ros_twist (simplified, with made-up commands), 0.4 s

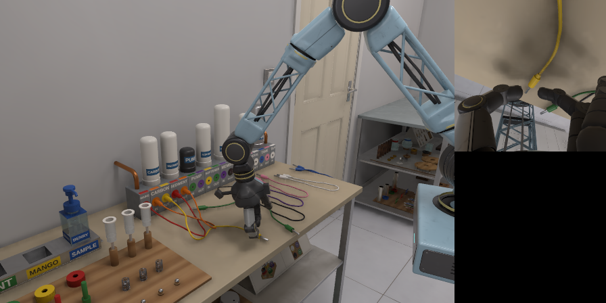R 595 111 835, -19 -11 -98, 27 -96 5, 26, tips 0 -25 158, 30 125 157, 0 24 160, -30 121 161. Base. Camera 244 987 1415, 43 -84 -33, -89 -46 0

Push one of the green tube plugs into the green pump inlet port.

twist: {linear: {x: 0.110, y: -0.036, z: 0.117}, angular: {x: 0.01, y: -0.01, z: 1.72}}
gripper: {position: 0.026}
thumb: {thumb_x: 0.000, thumb_y: 0.000, thumb_z: 0.000}
index: {index_x: 0.000, index_y: 0.000, index_z: 0.000}
middle: {middle_x: 0.000, middle_y: 0.000, middle_z: 0.000}
ring: {ring_x: 0.000, ring_y: 0.006, ring_z: -0.007}
cmd_vel: {linear: {x: 0.000, y: 0.000}, angular: {z: 0.000}}
